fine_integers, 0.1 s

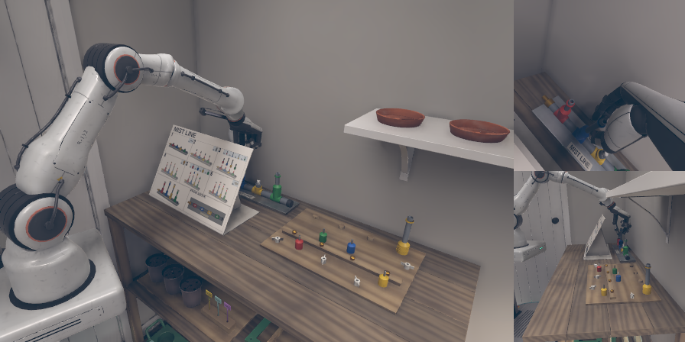R 748 290 151, 0 0 -100, 85 53 0, 22, tips 21 45 177, 33 88 178, 9 88 178, -14 57 93, -31 57 83. Base. Camera 110 -727 639, 52 74 -41, 82 -57 2
74819,29046,15061,-15281,-27445,81,2193,2122,4482,17652,3347,8802,17768,901,8807,17762,-1427,5693,9347,-3064,5668,8280,0,0,0

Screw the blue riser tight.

74823,29145,15095,-12395,-28757,-13,2189,2127,4461,17657,3346,8810,17767,898,8841,17757,-1442,5736,9276,-3017,5568,8375,-7,-10,0
